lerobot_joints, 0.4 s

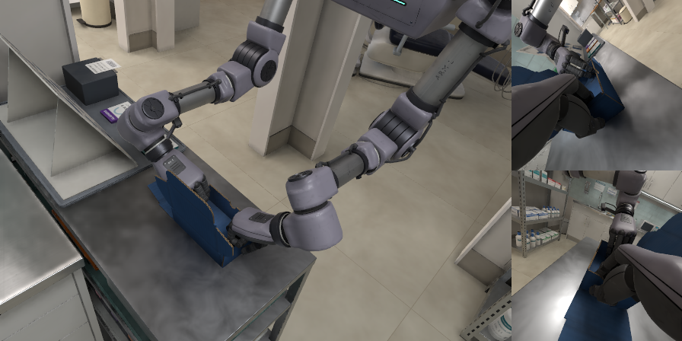R joints 17 -5 74 47 -102 -79, 415 -81 24, -27 21 -94, -1 97 23, 0, tips 15 41 123, 21 53 125, 5 53 125, -12 43 55, -28 40 50. L joints 3 -10 95 35 -85 -90, 430 79 23, 19 -13 -97, -5 99 -15, 4, tips 14 -36 124, 21 -54 125, 5 -55 125, -11 -40 59, -27 -38 54. Torso joints 658. Base. Camera 815 371 697, -58 -45 -68, -71 69 15
{"right_j1.pos": 17.2, "right_j2.pos": -4.8, "right_j3.pos": 74.0, "right_j4.pos": 46.8, "right_j5.pos": -102.4, "right_j6.pos": -79.0, "right_grip.pos": 0, "right_thumb_x.pos": 15.2, "right_thumb_y.pos": 41.4, "right_thumb_z.pos": 123.0, "right_index_x.pos": 20.9, "right_index_y.pos": 53.0, "right_index_z.pos": 125.2, "right_middle_x.pos": 5.0, "right_middle_y.pos": 53.5, "right_middle_z.pos": 124.9, "right_ring_x.pos": -11.8, "right_ring_y.pos": 43.3, "right_ring_z.pos": 55.4, "right_little_x.pos": -27.8, "right_little_y.pos": 40.3, "right_little_z.pos": 50.5, "left_j1.pos": 2.7, "left_j2.pos": -9.7, "left_j3.pos": 94.9, "left_j4.pos": 35.2, "left_j5.pos": -85.3, "left_j6.pos": -89.7, "left_grip.pos": 4, "left_thumb_x.pos": 14.3, "left_thumb_y.pos": -36.1, "left_thumb_z.pos": 123.7, "left_index_x.pos": 21.0, "left_index_y.pos": -54.1, "left_index_z.pos": 125.4, "left_middle_x.pos": 5.0, "left_middle_y.pos": -55.2, "left_middle_z.pos": 124.5, "left_ring_x.pos": -11.5, "left_ring_y.pos": -40.2, "left_ring_z.pos": 59.3, "left_little_x.pos": -27.1, "left_little_y.pos": -37.6, "left_little_z.pos": 54.4, "t1.pos": 658.2, "forward.pos": 0.0, "left.pos": 0.0, "turn_left.pos": 0.0}

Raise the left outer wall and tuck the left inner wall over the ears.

{"right_j1.pos": 17.0, "right_j2.pos": -4.8, "right_j3.pos": 74.5, "right_j4.pos": 46.8, "right_j5.pos": -102.6, "right_j6.pos": -78.8, "right_grip.pos": 0, "right_thumb_x.pos": 19.1, "right_thumb_y.pos": 66.2, "right_thumb_z.pos": 111.0, "right_index_x.pos": 19.9, "right_index_y.pos": 34.8, "right_index_z.pos": 116.3, "right_middle_x.pos": 5.0, "right_middle_y.pos": 41.2, "right_middle_z.pos": 117.5, "right_ring_x.pos": -11.8, "right_ring_y.pos": 43.3, "right_ring_z.pos": 55.3, "right_little_x.pos": -27.5, "right_little_y.pos": 40.2, "right_little_z.pos": 50.8, "left_j1.pos": 2.3, "left_j2.pos": -9.2, "left_j3.pos": 91.7, "left_j4.pos": 35.8, "left_j5.pos": -82.7, "left_j6.pos": -91.2, "left_grip.pos": 0, "left_thumb_x.pos": 16.9, "left_thumb_y.pos": -53.6, "left_thumb_z.pos": 117.7, "left_index_x.pos": 20.0, "left_index_y.pos": -44.0, "left_index_z.pos": 121.4, "left_middle_x.pos": 5.0, "left_middle_y.pos": -45.8, "left_middle_z.pos": 120.7, "left_ring_x.pos": -11.6, "left_ring_y.pos": -42.1, "left_ring_z.pos": 56.3, "left_little_x.pos": -27.2, "left_little_y.pos": -38.9, "left_little_z.pos": 51.4, "t1.pos": 656.5, "forward.pos": 0.1, "left.pos": 0.0, "turn_left.pos": 0.0}
